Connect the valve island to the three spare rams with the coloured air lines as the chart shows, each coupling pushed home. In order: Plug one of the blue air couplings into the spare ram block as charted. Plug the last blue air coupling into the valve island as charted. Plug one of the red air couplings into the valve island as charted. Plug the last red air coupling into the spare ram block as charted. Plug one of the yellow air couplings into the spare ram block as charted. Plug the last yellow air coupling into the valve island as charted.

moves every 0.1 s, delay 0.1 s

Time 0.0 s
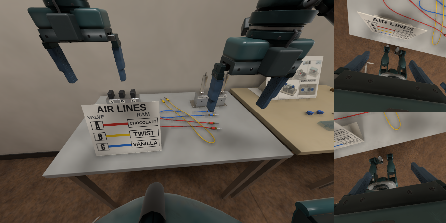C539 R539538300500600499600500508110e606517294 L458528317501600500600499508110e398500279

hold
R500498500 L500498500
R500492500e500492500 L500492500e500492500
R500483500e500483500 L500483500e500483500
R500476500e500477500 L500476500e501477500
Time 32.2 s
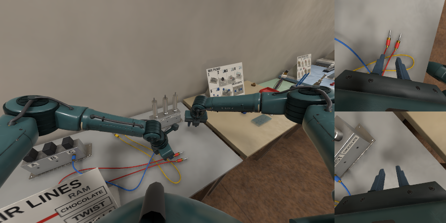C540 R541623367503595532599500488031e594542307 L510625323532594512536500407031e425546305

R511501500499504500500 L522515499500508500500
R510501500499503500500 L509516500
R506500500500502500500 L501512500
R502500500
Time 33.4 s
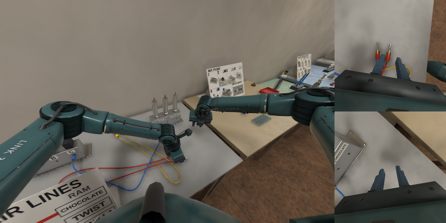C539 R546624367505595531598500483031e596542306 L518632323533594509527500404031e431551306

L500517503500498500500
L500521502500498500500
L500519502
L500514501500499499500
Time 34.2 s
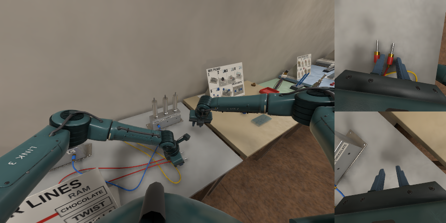C539 R546624367505595531599500483031e596542306 L517642324533594510530500405031e433558305

L500500500500500500469
hold
hold
hold
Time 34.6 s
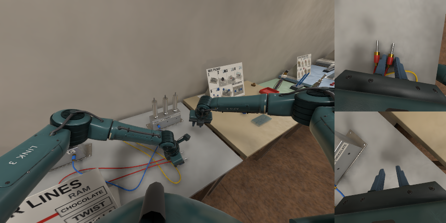C539 R546624367505595531598500483031e596542306 L518642324533594510530500405018e434558305

hold
hold
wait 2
L501493492499500500500
L502485483498500501500
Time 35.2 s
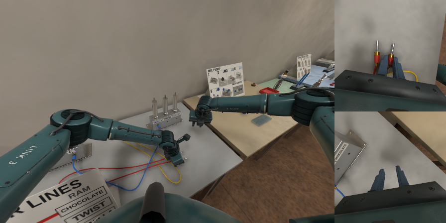C540 R546624367505595531599500483031e596542305 L518641323533594510530499405014e433557305

L502479476497501501500
R499500498500501500500 L501475470495501501500
R493500491500507500500 L498471463494501502500e495482502
R485500483499514500500 L496469459493501502500e494478502
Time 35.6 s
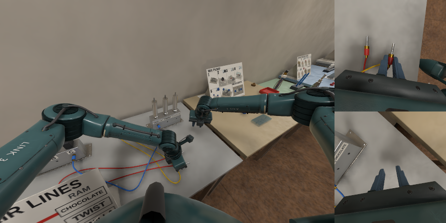C540 R545624365506595531598501479031e595542306 L518630310531595504529494404014e431551306

R477500474499520500500 L494467456493501502500
R471500468498525501500 L492468456492500502500
R465500461498530501500e474499512 L492469457492500502500
R462500457498533501500 L492471460493501502500
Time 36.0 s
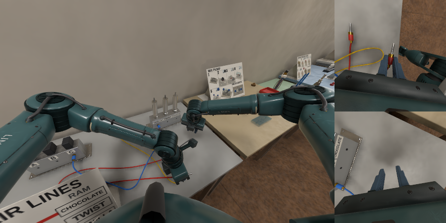C539 R535624355514596526587500451031e590542308 L515618294529596495529486405014e429545306

R462501457499533501500 L493475466494501502500
R464503460499532502500 L494479472495500501500
R470508466499527502500 L496485479496500501500
R477513474499520502500 L497490485497501501500
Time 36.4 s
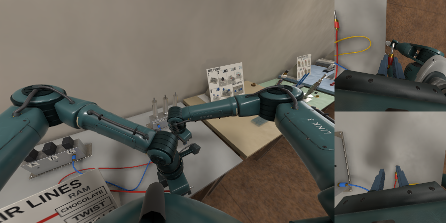C539 R518625336523596514553500415031e574546314 L512608280527595487528479406014e427539306

R487516485499511501500 L499495492
R495516495 L500498498499500500500
R499510500500501500500
R500504500 L500500500
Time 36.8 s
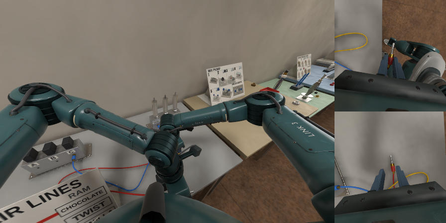C540 R515631332524596511544500410031e570550314 L512606278526595485528477407014e427539306

hold
hold
R500510498500501500500
R499520496500503500500
R499525495500503501500
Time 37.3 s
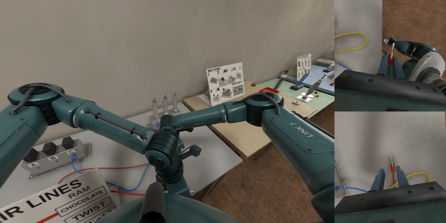C539 R514632332524596511543500410031e570551314 L512606277526595485528477407014e427539306

R499523497500502501500
R500517498500501500500
R500510500
R500505499
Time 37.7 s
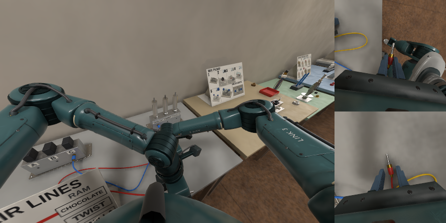C539 R514642330524597510540500408031e568557314 L512606277526595485528477407014e427539306

hold
R500500500
R500500501500500500469
hold
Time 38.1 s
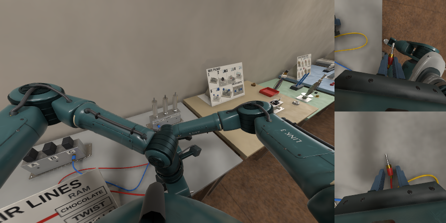C539 R514643330524597510540500408031e568557314 L512606277526595485528477407014e427539306

hold
hold
hold
hold
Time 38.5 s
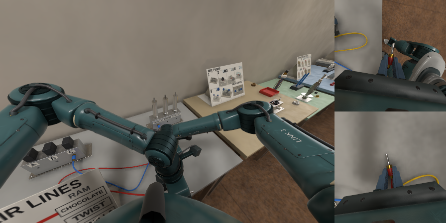C539 R514643330524597510540500408014e568557314 L512606277526595485528477407014e427539306

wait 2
R506496502500499500500 L494501509501499500500
R513493505500498500500 L487501518502498500500
R519490508500497500500 L481501527504497500500e479493493
R524488509500495500500 L477502533505496501500
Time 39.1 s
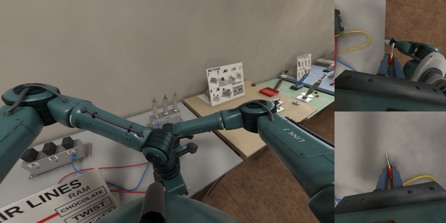C539 R518641332523597511542500409014e572555313 L508606282527595487530479407014e421537304

R530485510500494500500e528484495 L473502539505495501500
R534484510500492500500e530480493 L469503542505494501500
R538486510500490499500 L467504544506492501500
R542488508500488499500 L466505544506491501500
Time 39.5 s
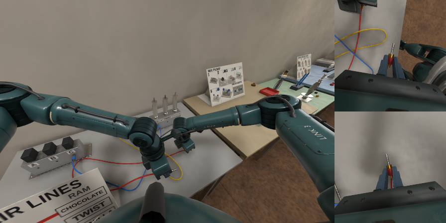C539 R531635336522597513551500414014e586548310 L497608299527596497537486408014e408536299

R545489506500486500500 L465505544506491501500
R547490504500485500500 L465506542506490501500
R548492503500484499500 L466507540505489500500
R545493502499484499500 L467506537504490500500
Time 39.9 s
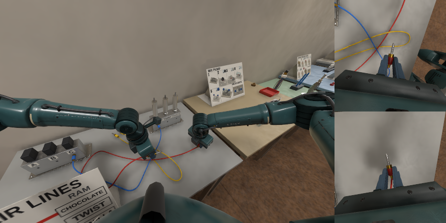C539 R550630338519597518568501426014e603543301 L482610318526596509550494414014e397537293

R540494501499485499500 L471506532504491501500e488499491
R533495501500488499500 L477505526504492501500
R525497500500491500500 L483503520503494501500
R518498500500494500500 L487502514501496501500
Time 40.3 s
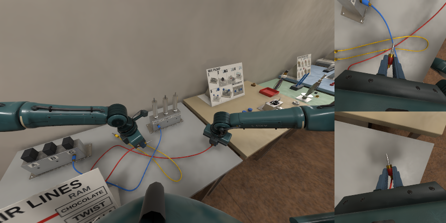C539 R565628338515597521581500441014e614541290 L471613331524596517561499420014e393538290

R509499501 L493501508
R503499501500499500500
R500500500 L500500500501500500500
hold
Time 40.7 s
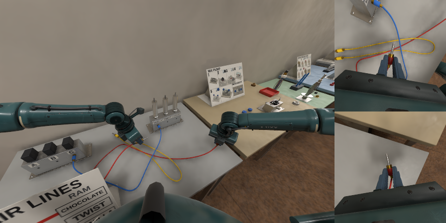C540 R569628338514597521583500445014e616540288 L468613334523596518562500422014e393538289

hold
hold
hold
B501500501
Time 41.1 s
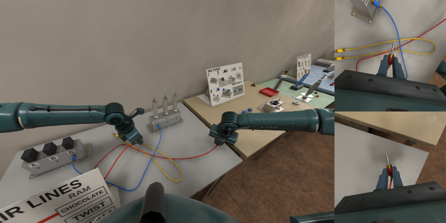C539 R569628338514597521583500445014e616541288 L468613334523596519562500422014e393538289

B502501509
B505503524
B509505541
B512506554
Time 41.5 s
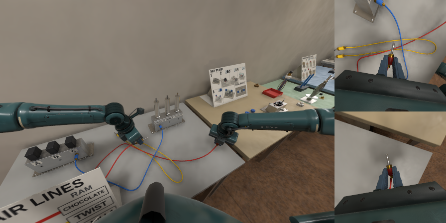C539 R569628338514597522583500445014e615541289 L468613334522596519563501422014e392538290

B513507564
B514508570
B514508569
B513507564
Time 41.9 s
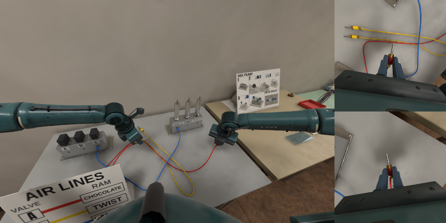C540 R569628338514597521583500445014e616541288 L468613334523596519562500422014e393538289

B511506554
B509504540
B505502525
hold
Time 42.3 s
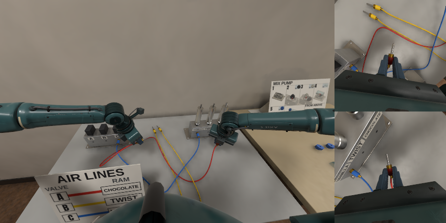C540 R569628338514597521583500445014e616541289 L468613334523596519562500422014e392538289

hold
hold
hold
hold
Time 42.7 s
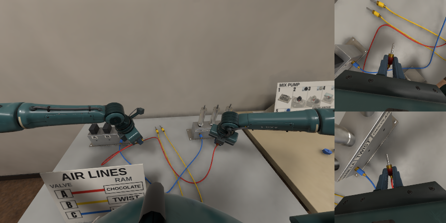C539 R569628338514597522583500445014e616541289 L468613334523596519562501422014e393538290

R503499500500496500500 L490502499500495500500
R507498500500492500500 L478503497501490499500
R509498500500490500500 L467505495501486499500
R510498500500488500500 L460506495501483499500
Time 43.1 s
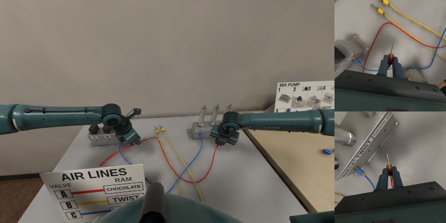C540 R570628338513597522586500450014e617540287 L464614333522595521568501426014e389538287

R512497500500486499500 L453508495501479499500
R513497499500484499500 L448508494501476499500e473503466
R514496500500482500500 L445509493501475499500e475501464
R515496500500481500500 L445509493502476500500
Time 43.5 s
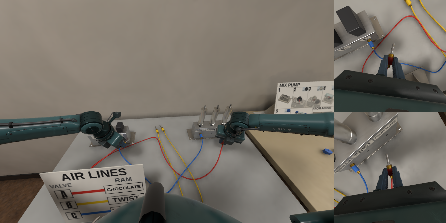C540 R575627338509597525595500468014e621540281 L444617331516595528587500450014e378540274

R516498500500482500500 L444509493502476500500
R514499501500483500500 L445509493502476500500
R511504504500486499500 L447511495502477500500
R508509508500489499500 L453514498501479500500
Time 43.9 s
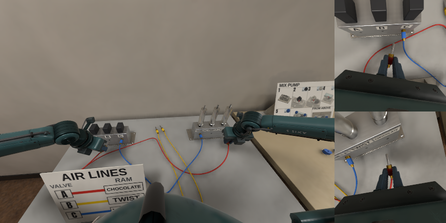C539 R582626339500596526600500497014e626540274 L418621328504594535599500487014e369543255

R505513510500492500500 L465518505501485500500
R503514511500495500500 L479521510500491501500
R501513510 L491519512500496501500e505503515
R500511508 L497515510e505502514
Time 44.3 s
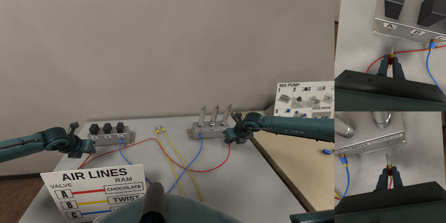C539 R584631343498597526600500507014e624541277 L405629330497594535600500507014e369545256

R499506504 L499507506
hold
hold
L500500500
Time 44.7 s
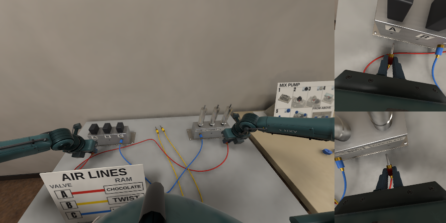C540 R583633344498597526600500507014e623542278 L404632332497593536600500507014e370545258

L501500501
L503499501501499499500
L506499502
L504499501501500500500
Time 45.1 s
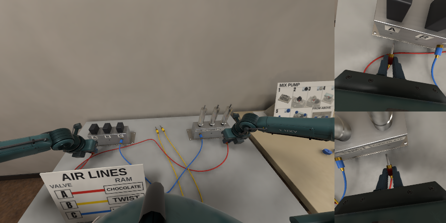C540 R583633344498596526600500507014e623541278 L405632333497593536600500508014e370545258

hold
L500500500
R500500500
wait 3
L501500499
hold
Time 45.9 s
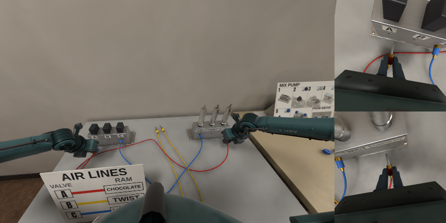C539 R583633344498596526600500507014e623542278 L406632333497593537600500508014e370545258

hold
hold
R501499501 L499500501
R502498502 L497499502
R503497503 L495499503
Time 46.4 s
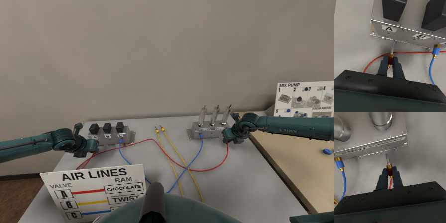C539 R584633344498596526600500507014e623541278 L406632333497593537600500508014e370545258

R503497504 L494498503
R503498504 L495498502
R502498503 L495499502
R502498503 L495499503
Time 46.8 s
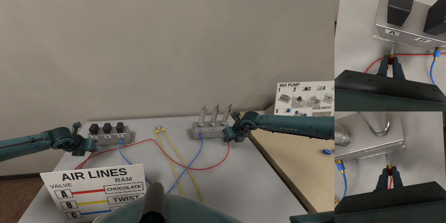C539 R585632346498596526600500507014e623541278 L403631334497593537600500508014e370545258

R502499504 L495499504
R501501505 L496500504
R501503505 L498502504
R500503504 L498502505
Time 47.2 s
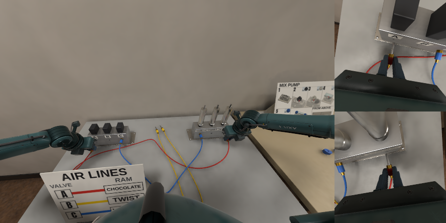C539 R586632348498596526600500507014e622541280 L402631336497593537600500508014e370545258

R500502504 L499502505
R500501505 L499501505
R500500505 L499501505
R499500505 L499500506
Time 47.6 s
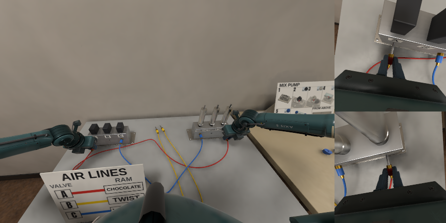C539 R586633350499597526600500507014e622542281 L401632338497593537600500508014e371545259

R499499506 L500500506
R499499505 L501500505
R499499503501499501500 L501500503
hold
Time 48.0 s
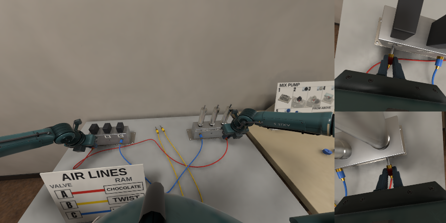C539 R586633351498597526600500507014e621542282 L401632340497593537600500508014e371545261

hold
R499499505 L501500505
R499499509e495497508 L500500509
R498499513 L500500512
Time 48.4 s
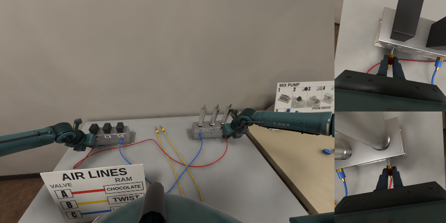C539 R586633353498597526600500507014e620541284 L401632341497593537600500508014e372546263

R498499514 L500501514
R498499514 L500501514
R498499517 L500501516501501500500
R497499517 L500501517
